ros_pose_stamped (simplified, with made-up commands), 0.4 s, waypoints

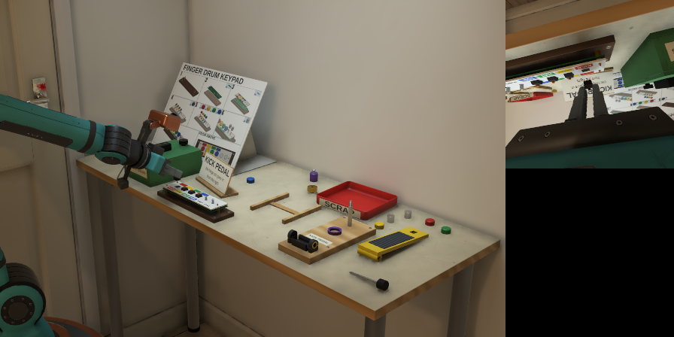R 510 -126 76, 83 -9 -55, 10 99 0, 12. Base. Camera -677 -1452 737, 71 62 -35, 66 -75 -1
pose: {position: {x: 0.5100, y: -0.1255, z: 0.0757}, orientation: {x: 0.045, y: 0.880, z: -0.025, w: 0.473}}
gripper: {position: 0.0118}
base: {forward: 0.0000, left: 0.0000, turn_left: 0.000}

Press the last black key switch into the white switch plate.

pose: {position: {x: 0.5099, y: -0.1251, z: 0.0563}, orientation: {x: 0.046, y: 0.878, z: -0.025, w: 0.476}}
gripper: {position: 0.0000}
base: {forward: 0.0002, left: 0.0000, turn_left: 0.000}
